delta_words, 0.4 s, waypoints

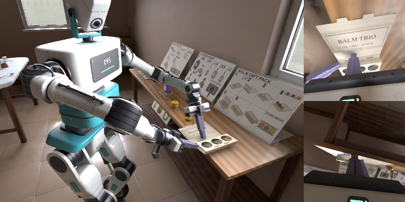R 209 609 704, 82 49 29, -39 11 91, 1. L 271 610 781, 22 86 -47, 91 -1 41, 0. Base. Camera 628, 0 46 89, 100 -1 0

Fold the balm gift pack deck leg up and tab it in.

R right 2 down 7 away 2 tipaway 0 close 1 L left 4 down 10 away 1 tipaway 1 tipleft 1 B500500500
